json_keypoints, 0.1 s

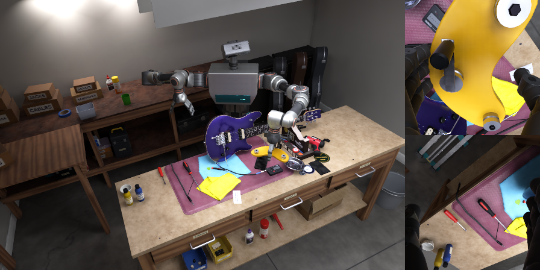R 433 -315 337, 0 0 -100, 0 100 0, 126, tips 0 -75 145, 23 74 147, 0 74 147, -23 74 147. L 689 276 252, -1 0 -100, 96 -27 -1, 102, tips 0 61 145, 23 -54 146, 0 -58 147, -23 -56 146. Base. Camera 1951 170 1331, -78 -18 -60, -17 98 -7
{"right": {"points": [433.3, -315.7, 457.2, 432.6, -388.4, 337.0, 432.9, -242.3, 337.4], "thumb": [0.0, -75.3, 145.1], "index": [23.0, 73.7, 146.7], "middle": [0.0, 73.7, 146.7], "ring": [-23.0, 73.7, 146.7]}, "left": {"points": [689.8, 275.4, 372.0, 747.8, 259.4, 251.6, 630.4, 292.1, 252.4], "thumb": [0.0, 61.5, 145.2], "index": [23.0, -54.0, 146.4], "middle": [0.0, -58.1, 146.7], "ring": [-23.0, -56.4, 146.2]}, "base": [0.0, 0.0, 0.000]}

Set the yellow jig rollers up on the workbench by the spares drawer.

{"right": {"points": [429.2, -312.2, 459.5, 429.0, -385.3, 339.5, 429.3, -239.2, 339.5]}, "left": {"points": [686.0, 278.9, 375.0, 737.3, 264.4, 255.0, 634.3, 293.0, 255.1], "thumb": [0.0, 25.8, 144.1], "index": [23.0, -34.2, 146.3], "middle": [0.0, -38.6, 147.6], "ring": [-23.0, -35.6, 146.8]}, "base": [-12.5, 20.4, 0.000]}
